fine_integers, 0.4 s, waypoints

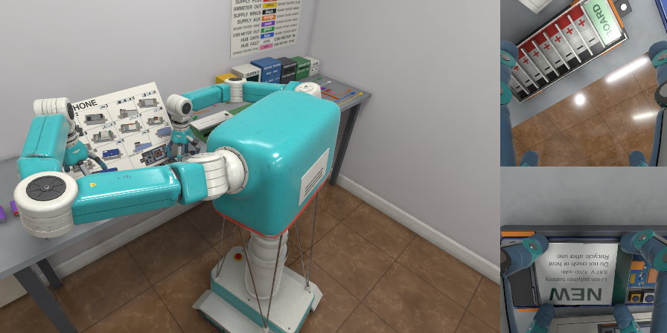R 391 47 41, -4 5 -100, 84 54 0, 80, tips 0 -46 123, 48 0 123, 0 48 123, -47 0 123. L 422 412 156, 0 0 -100, 0 -100 0, 126, tips 0 73 123, 73 0 123, 0 -73 123, -73 0 123. Base. Camera -316 674 729, 42 -66 -62, -82 -57 6
39088,4697,4137,-14736,-27073,-435,8047,0,-4613,12313,4766,0,12329,0,4774,12335,-4720,0,12328,42228,41167,15578,31412,-4,-17,12610,0,7271,12312,7278,0,12309,0,-7278,12309,-7278,0,12309,0,0,0

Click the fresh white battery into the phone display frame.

39338,4213,3732,-14793,-27030,-315,6579,0,-3572,12206,3029,0,12118,0,2937,12122,-2989,0,12122,42270,41167,15547,31413,-4,-10,12610,0,7273,12312,7281,0,12308,0,-7278,12309,-7279,0,12308,1,-2,3
